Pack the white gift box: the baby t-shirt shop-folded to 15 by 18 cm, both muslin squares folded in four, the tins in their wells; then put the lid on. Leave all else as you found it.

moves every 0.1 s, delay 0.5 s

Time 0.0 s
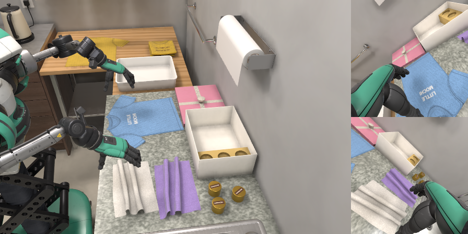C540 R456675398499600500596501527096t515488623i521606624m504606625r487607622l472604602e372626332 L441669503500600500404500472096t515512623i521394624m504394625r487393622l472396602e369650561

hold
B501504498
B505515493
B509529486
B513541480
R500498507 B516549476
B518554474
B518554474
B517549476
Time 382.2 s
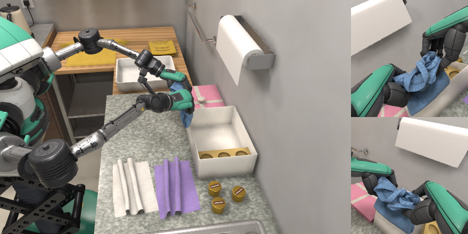C540 R512663458518586548586462534004t518536625i522556627m509555626r488545620l472549609e426633363 L513667479534591476408537510000t516456622i523440626m503442626r487448622l472446609e405637549

hold
hold
hold
hold
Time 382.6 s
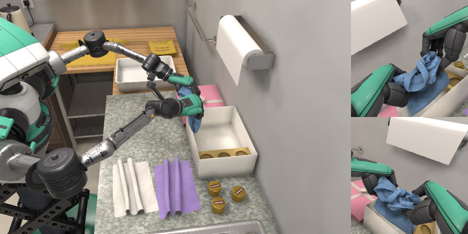C540 R519663452518586548586462534004t518536625i522556627m509555626r488545620l472549609e434633356 L519667473534591476408537510000t516456622i523440626m503442626r487448622l472446609e413637541

hold
hold
hold
R500499500 L500498500
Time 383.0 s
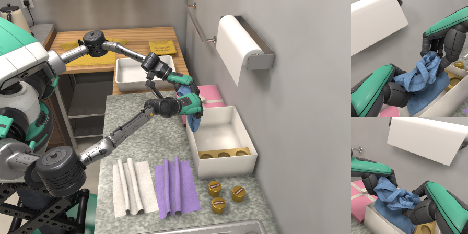C540 R518663453518586548586462534004t518536625i522556627m509555626r488545620l472549609e434633356 L518666474534591476408537510000t516456622i523440626m503442626r487448622l472446609e413637541

R500499499e501504499 Le500503501
R499498500e501507498 Le501507502
Re502509498 L499500500e502509502
Re502510498 Le503509502
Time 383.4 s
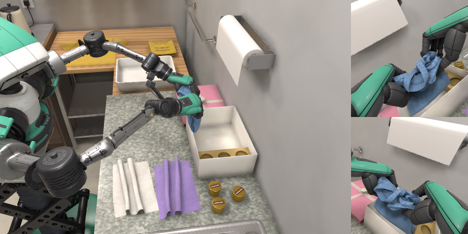C540 R518663453518586548586462534004t518536625i522556627m509555626r488545620l472549609e434633356 L518666473534591476408537510000t516456622i523440626m503442626r487448622l472446609e413637541

Re503512498 Le503511502
R499499499e503514498 L499499500e504514502
Re503513498 Le504512502
Re504516499 Le505516502
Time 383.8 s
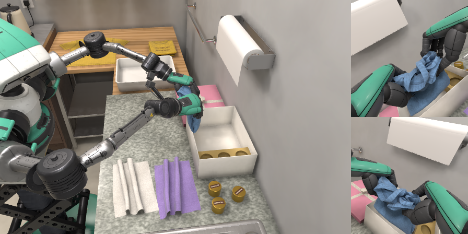C540 R518663453518586548586462534004t518536625i522556627m509555626r488545620l472549609e434635355 L518666473534591476408537510000t516456622i523440626m503442626r487448622l472446609e414639542

Re505518499 L500498500e506517502
Re505518500 Le506516501
Re505517500 L500498500e506516501
R499498500e505516500 Le506515500
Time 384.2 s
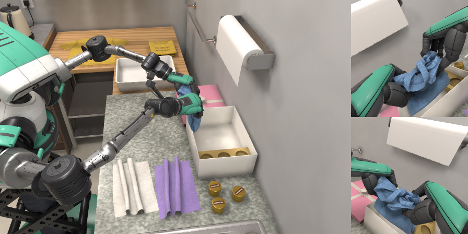C540 R518662453519586548586462534004t518536625i522556627m509555626r488545620l472549609e435640355 L518666473534591476408538510000t516456622i523440626m503442626r487448622l472446609e415644543

Re505514501 Le505513500
R499500500e504514501 L500500500e505513500
Re504513501 L500502500e505513500
Re504510501 L501501500e503510499
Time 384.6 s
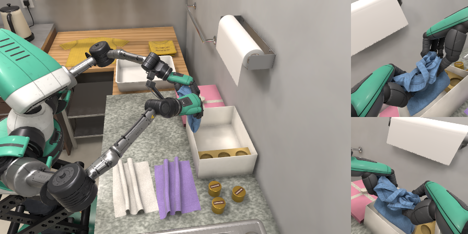C540 R518663453518586548586462534004t518536625i522556627m509555626r488545620l472549609e438648355 L518666473534591476408537510000t516456622i523440626m503442626r487448622l472446609e417651543

R500498500 Le503505499
hold
hold
hold
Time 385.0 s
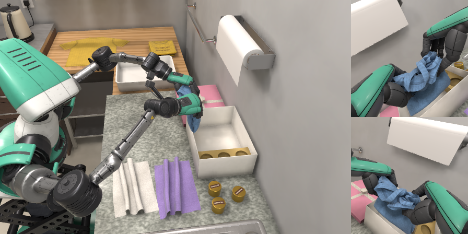C540 R518663453518586548586462534004t518536625i522556627m509555626r488545620l472549609e440654355 L518667473534591476408537510000t516456622i523440626m503442626r487448622l472446609e420657543

hold
hold
L500501500
hold
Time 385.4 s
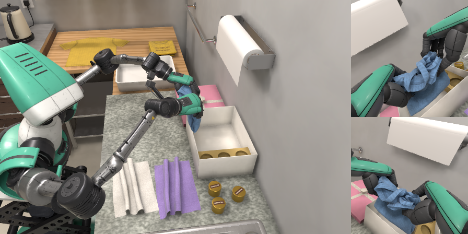C540 R518662453519586548586462534004t518536625i522556627m509555626r488545620l472549609e441657355 L518666473534591476408537510000t516456622i523440626m503442626r487448622l472446609e421660543

R502500500 L502500501
R505500501 L504500501
R507500502 L507501501
R509501502499499499500 L510501502
R512501503 L513501503501500499500
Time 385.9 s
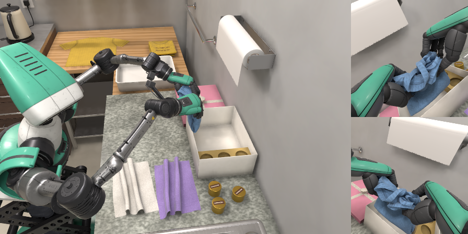C540 R518663453518586548586462534004t518536625i522556627m509555626r488545620l472549609e441657355 L519666473534591476408537510000t516456622i523440626m503442626r487448622l472446609e421660543

R515500504 L515501503
R517501504499500499500 L516502504
R518502504 L518502504500501499500
R519502504499499499500 L519503503
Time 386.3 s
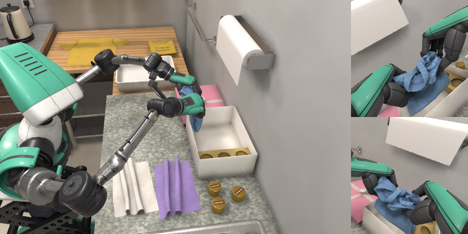C540 R521663453518586548586462534004t518536625i522556627m509555626r488545620l472549609e442657356 L521667474534591476408537510000t516456622i523440626m503442626r487448622l472446609e422660542

R521503504500499498500 L520504504500500498500
R521504504 L521505504
R521505503500500499500 L521505504500500498500
R521506503500500498500 L521505503500500498500
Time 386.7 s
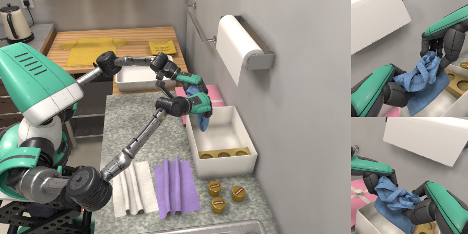C540 R527663455519586547585462536004t518536625i522556627m509555626r488545620l472549609e444658361 L527667475535591476408538511000t516456622i523440626m503442626r487448622l472446609e424661539

R521507503 L521507503500500498500
R521508503501500498500 L521510503500500497500
R522511503501500497500 L521512503500500497500
R521513503501500497500 L520514503500500497500
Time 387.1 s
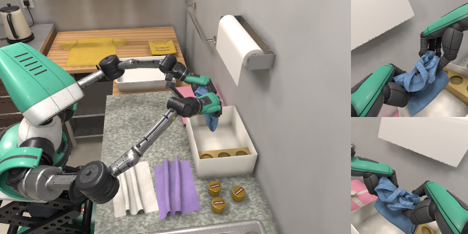C540 R536665457520586547584460537004t518536625i522556627m509555626r488545620l472549609e448660368 L536669477536590476409540511000t516456622i523440626m503442626r487448622l472446609e428664535

R520515502501501497500 L519514502500500497500
R517516502501501498500 L517516502500499497500i497527488
R515517502501500498500 L515517502
R513518502 L512517502500500498500l500501500e504506493
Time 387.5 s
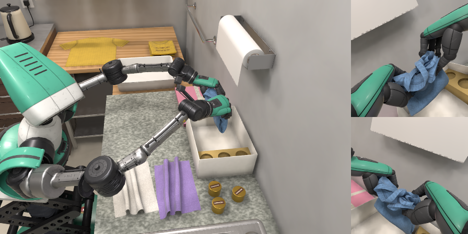C540 R546668458522585548583458537004t518536625i522556627m509555626r488545620l472549609e451664376 L546673478539589476410543512000t516456622i523440626m503442626r487448622l472446609e432666529

R511518501e501507510 L510518502i499528487m502514493
R509520501 L508521502t506464477r500501500
R507519501 L507521501
R506524501 L505523501
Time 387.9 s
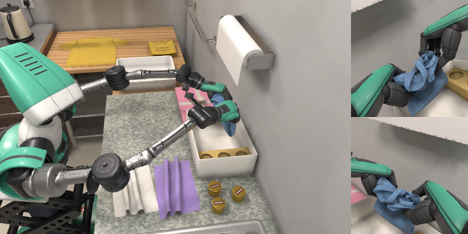C540 R555675459526584549581454536004t518536625i522556627m509555626r488545620l472549609e453669384 L555680479542587476412546511000t515456622i521440626m503442626r487448622l472446609e436671523

R505524500 L504524500
R502524500 L502524500500499501500
R500523500500501501500 L500524500
R499523500499501503500 L500521500500500502500
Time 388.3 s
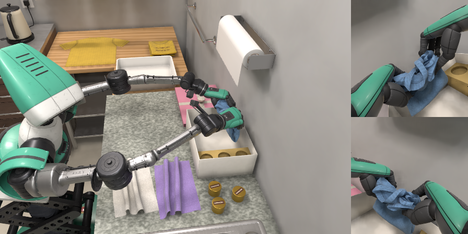C540 R560684460526583549581453536004t518536625i522556627m509555626r488545620l472549609e455673389 L559688480543587476413547512000t515456622i521440626m504442626r487449622l472447609e437674520

R496520500498500503500 L498519500500500504500
R490516499498499504500 L493514499500500505500
R485513497498500506500 L489510499501500506500
R483511497497500506500 L488507498501500507500
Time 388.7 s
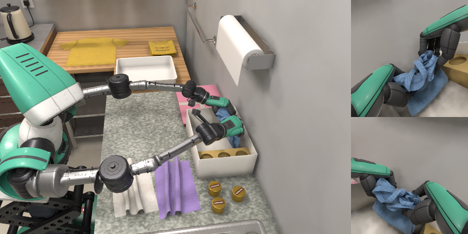C540 R561695460526583549581454536004t518536625i522556627m509555626r488545620l472549609e455678390 L561699480543587476412546511000t515456622i521440626m504442626r487449622l472447609e438679519

R485509498497500506500e499494488 L489505498501500507500
R488509499497500507500e499494495 L491505499501500507500
R491508499497500506500 L493504499501500506500
R493506499498499505500 L494502499501500505500
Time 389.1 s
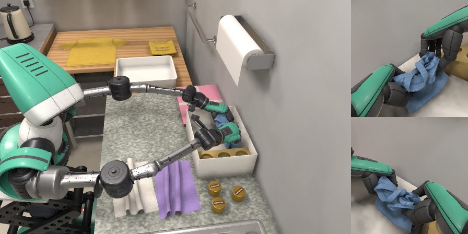C540 R559702460523585547583458537004t518536625i522556627m509555626r488545620l472549609e456681387 L559706480539589476410542511000t515456622i521440626m505442626r487449622l472447609e438682519

R494506499498499504500 L495502499501500505500
R496504500498500503500 L497501500
R498503500499500502500 L498500500500500502500
R499501500
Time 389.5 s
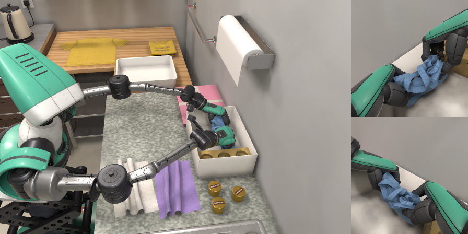C540 R552708459514589543587468538004t518536625i522556627m509555626r488545620l472549609e455680382 L554710479529593477406532512000t515456622i521440626m505442626r487449622l472447609e438682521

hold
hold
hold
hold
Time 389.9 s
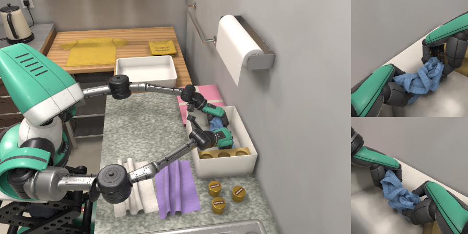C540 R550710459509591541588474539004t518536625i522556627m509555626r488545620l472549609e455679381 L552711479524595478404527512000t516456622i521440626m505442626r487449622l472447609e438681520

hold
R499499499
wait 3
R499499500t504545474i497473487m496485492 Lt505465479i499527488m500513494r500499500
R499499500500500501500t501531485i498484493m496492495r499507501l498507502 Lt503479489i499516493m500505496r500493500l499493501
Rt498503497i500505498m495508499r499518502l498518502 L500499500500500501500t500506500i500498498m500492499r500485501l499484501
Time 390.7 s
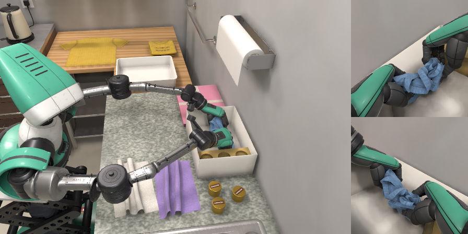C540 R550710459509591541588474539004t518536625i522556627m509555626r488545620l472549609e455680381 L552711479523595478404526512000t516456622i521440626m505442626r487449622l472447609e438681520

R499499500499500501500t497484500i500518499m496518500r499528502l500525500 L499498500500500502500t500524502i501486499m500485499r500476501l501479500
R499498500499500502500t497480500i499519498m497519499r500524501 L499498500t500527502i501484499m500484500r500482499l501483499
Rt498479500i499517499m498515499r501514500l502510499 L499498500500500501500t500524501i500486500m500488500r500491499
R499498500499500501500t499491500i499506500m499505500r500506500l501505499 L499498500500500502500t500508500i500495500m500496500r500497499l501495500
R499498500499500501500t500499500i500500501r500502500 Li500500501
R499499500500500502500i500497500 L500498499501500501500t500498501
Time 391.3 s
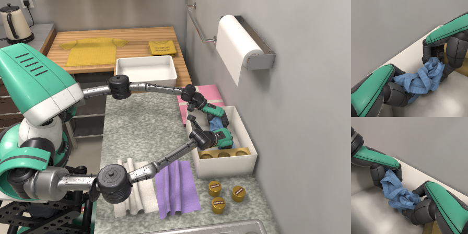C540 R550710458508591541589474539006t517536624i522558627m506558626r487552621l470557611e455680381 L552711479522595478404525512002t515457622i520439626m504440625r487443622l471440610e438681519

R499499500i500498500 L500499500501500501500
R500499500499500501500t500501500 L499499500500500501500i500501500
L499499500500500501500t500499500
R499499501t500501500
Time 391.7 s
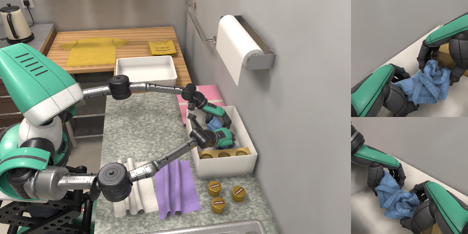C540 R550710458507591540589476539045t515517624i521577625m504576625r488575622l472575610e455679383 L552710479520595478404523512044t515483624i521424625m504424625r487426622l472424609e439680518

hold
hold
hold
hold
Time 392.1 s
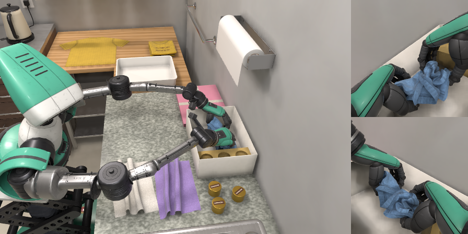C540 R550709458504592539590479539043t515518624i521575625m504576626r487576622l472578609e455679384 L552710479518596479403521512043t515482625i521425626m504425625r487424622l473422610e439680516

R499499499 L499499500
R498498499500500501500 L498498500500500501500
R497497500499500502500 L496497500500500502500
R495496500499500503500 L495496499500500503500
R494495500499500504500 L494495499501500504500
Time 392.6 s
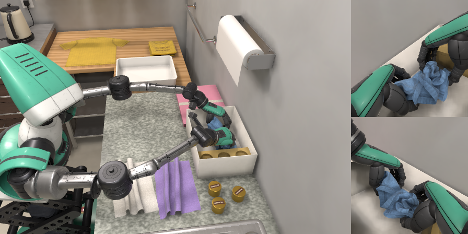C540 R550709458504592539590479539042t515518624i521575625m504576626r487576622l472578609e455678384 L552710479518596479403521512042t516482624i521425626m504425625r487424622l473422610e439680516

R493495499498500504500 L493495499501500505500
R492495499498499504500 L493494499501500505500
R492495499498500504500 L492495498500500504500
R492495499498500504500 L492495498500500504500
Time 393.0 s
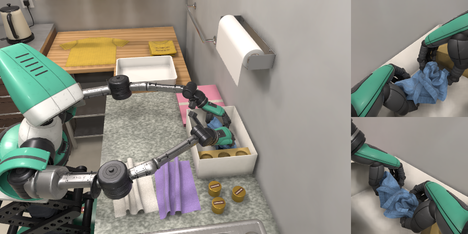C540 R549709458502592538590481539042t515518624i521575625m504576626r487576622l472578609e455678384 L551709479516596479403519512042t516482624i521425626m504425625r487424622l473422610e439679516

R492495499498500504500 L492496499501500505500
R492495499498500504500 L492495499501501505500
R492496499498500505500 L492495499501500504500
R492496499498500505500 L492496499501500504500
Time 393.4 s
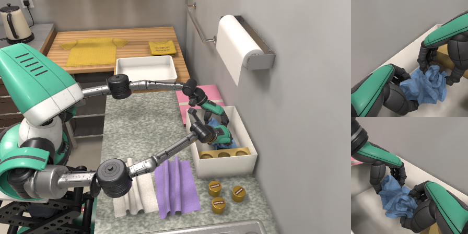C540 R545707458497593536591488540042t515518624i521575625m504576626r487576622l472578609e455676384 L548707479509598480401512512042t516482624i521425626m504425625r487424622l473422610e439677515

R492496499498500504500 L492497499500500505500
R492496499498499504500 L493496498500500505500
R493497499498499504500 L493496499501500505500
R494497500498500504500 L494496499501500504500
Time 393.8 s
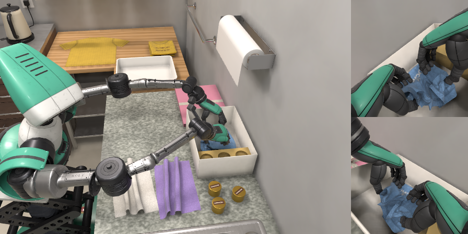C540 R542705457491594533592495540042t515518624i521575625m504576626r487576622l472578609e455674384 L544705478502598481401505513042t516482624i521425626m504425625r487424622l473422610e439675514

R495497500499500503500 L495497499500500503500
R496498500499500502500 L496498500500500502500
R497499500 L497499500501500502500
R498499500
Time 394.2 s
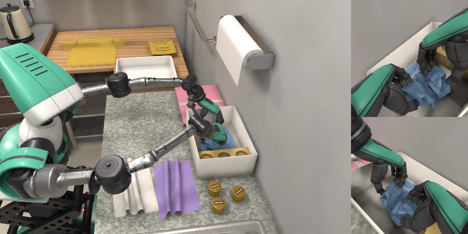C540 R539704457485594531592501540042t515518624i521575625m504576626r487576622l472578609e454673385 L541704478497598481401499513042t516482624i521425626m504425625r487424622l473422610e439674513

R499499499500500501500
hold
hold
R500493500500499497500 L499492501499501497500
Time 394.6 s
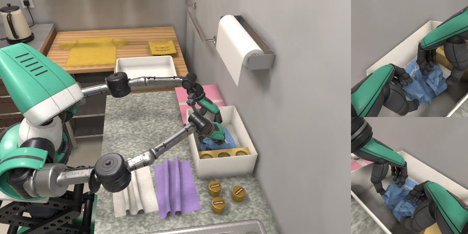C540 R536703457481594529591506540042t515518624i521575625m504576626r487576622l472578609e454672386 L539703477491598482401494513042t516482624i521425626m504425625r487424622l473422610e439673512

R500484499501498494500e498491492 L498484501499502495500e495493516
R500476497501498492500 L497477504499502493500
R500472494500497491500 L497473507499503492500
R501472490499497491500 L497472511499504492500
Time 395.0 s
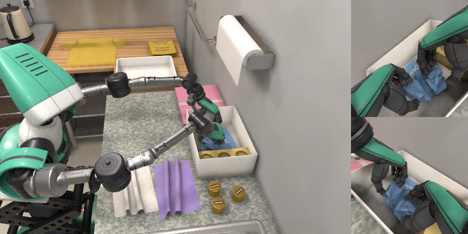C540 R536703457480594529591507540042t515518624i521575625m504576626r487576622l472578609e454671386 L538703477491598482401493513042t516482624i521425626m504425625r487424622l473422610e439672511

R502474487499497492500 L496473513500504493500
R502475483498497492500 L495475516501504494500
R502476481496497492500 L494477519501504495500
R502481483496498494500 L494482518501503496500
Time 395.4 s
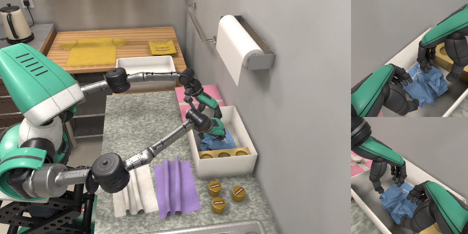C540 R537696456488595529590499543042t515518624i521575625m504576626r487576622l472578609e453668383 L538696478498598481401501515042t516482624i521425626m504425625r487424622l473422610e438670517

R502487486497499496500 L495487514502502498500
R501494492498499498500 L498493507501502499500
L500498502500501500500
hold
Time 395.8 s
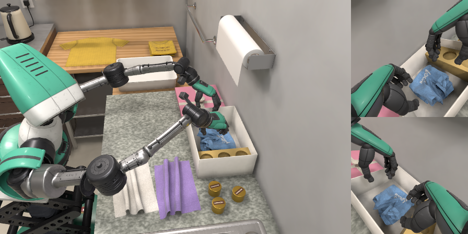C540 R538686450497596527588490546042t515518624i521575625m504576626r487576622l472578609e452665378 L537686484507598482403510521042t516482624i521425626m504425625r487424622l473422610e434668524

R500499500 L499500500
hold
R499498500
R499498500 L499498500
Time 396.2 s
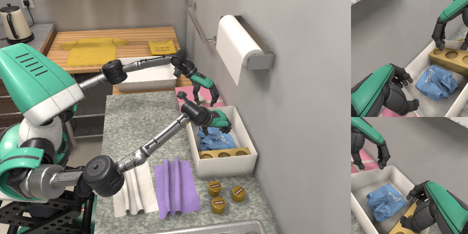C540 R539680444503598522586486549042t515518624i521575625m504576626r487576622l472578609e451663375 L535680490510598483404514525042t516482624i521425626m504425625r487424622l473422610e432666528

R499498500e500501500 L499497500e501500500
R499498500e502505500 Le503505501
Re504511501 Le505510500
Re505513501 Le505512500
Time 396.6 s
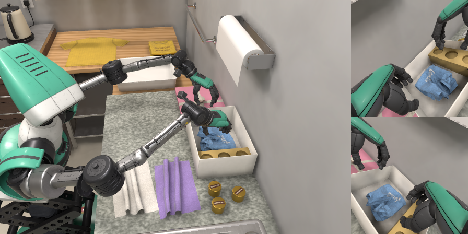C540 R539680444503598522586486549042t515518624i521575625m504576626r487576622l472578609e451663376 L535680490510598483404514525042t516482624i521425626m504425625r487424622l473422610e432666529

Re504510502 L500495499500500499500e505510499
R498498500e504512503 Le506512498
R499500500e505514503 L499499500e506512498
R500501500e505513503 Le506512498
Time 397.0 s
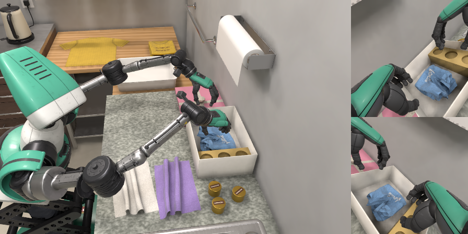C540 R538680444503597522586486549042t515518624i521575625m504576626r487576622l472578609e451663376 L535680490510598483404514525042t516482624i521425626m504425625r487424622l473422610e433667529

R501500500e503509503 L501500500e504508497
R499498500e501504502 L499498499e503503499
hold
hold
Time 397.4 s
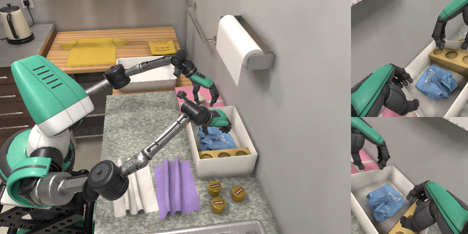C540 R539679444503597522586486549042t515518624i521575625m504576626r487576622l472578609e453669376 L535680490510598483404514524042t516482624i521425626m504425625r487424622l473422610e435673528

hold
hold
hold
R502501503500501500500
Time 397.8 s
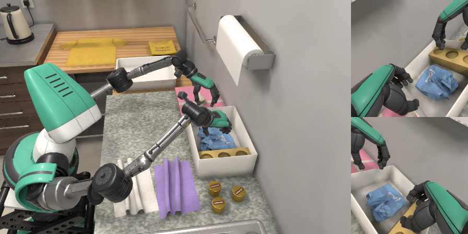C540 R539680444503597522586486549042t515518624i521575625m504576626r487576622l472578609e455673378 L535680490510598483404514525042t516482624i521425626m504425625r487424622l473422610e437677528

R504503507499502499500
R507507511498504498500
R510510515498505498500
R512513517498506498500
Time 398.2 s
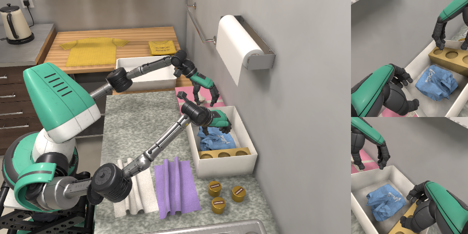C540 R539680444503597522586486549042t515518624i521575625m504576626r487576622l472578609e455673377 L535680490510598483404514525042t516482624i521425626m504425625r487424622l473422610e437676528

R513515518498506498500
R512516517498506498500
R511517515498505498500
R510518513498505499500
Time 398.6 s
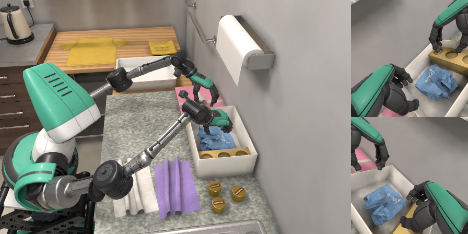C540 R541682448506598520588485546042t515518624i521575625m504576626r487576622l472578609e455673380 L535680490510598483404514525042t516482624i521425626m504425625r487424622l473422610e437676528

R508519511499505500500
R507520509499504499500
R507520506498504500500
R506522505498503501500
